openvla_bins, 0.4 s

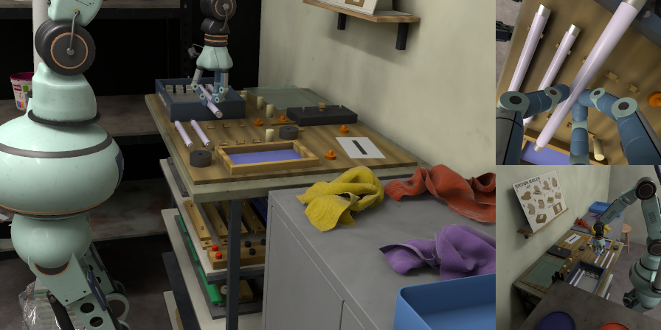R -95 -174 1503, -8 93 35, 95 -3 30, 6, tips 0 -19 146, 6 5 146, -4 5 146. Base. Camera 495, 3 -93 -37

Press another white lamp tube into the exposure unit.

94 101 193 123 122 146 46 128 128 128 128 128 128 128 128 128 128 128 128
